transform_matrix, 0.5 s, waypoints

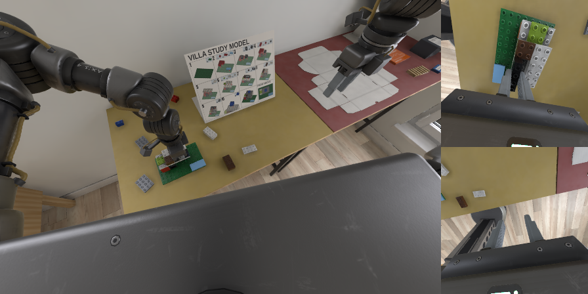R 382 -407 314, 0 1 -100, 24 -97 -1, 42. L 387 87 88, 0 1 -100, 97 24 1, 15. Camera 112 -14 624, 45 -10 -89, -21 -98 0
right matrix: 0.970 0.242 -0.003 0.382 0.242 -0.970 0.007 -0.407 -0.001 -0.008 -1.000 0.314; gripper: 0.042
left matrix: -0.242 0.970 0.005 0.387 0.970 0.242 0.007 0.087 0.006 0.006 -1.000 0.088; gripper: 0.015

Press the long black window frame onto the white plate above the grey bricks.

right matrix: 0.970 0.242 -0.003 0.383 0.242 -0.970 -0.001 -0.407 -0.004 0.000 -1.000 0.315
left matrix: -0.247 0.969 0.005 0.387 0.969 0.247 0.004 0.087 0.003 0.006 -1.000 0.081; gripper: 0.000
